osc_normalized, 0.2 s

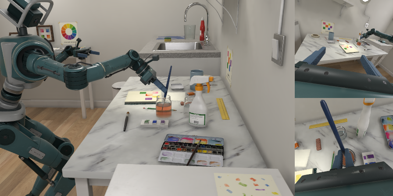R 579 -454 136, 62 -32 -71, -45 -89 0, 9. L 438 326 206, 55 -83 -7, -84 -55 1, 110. Base. Camera -7 -1590 507, 38 87 -31, 91 -41 -3

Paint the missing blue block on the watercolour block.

[0.026, 0.046, -0.011, 0.000, 0.000, 0.000, 1.00, 0.000, 0.000, 0.000, 0.000, 0.000, 0.000, -1.00, 0.000, 0.000, 0.000]
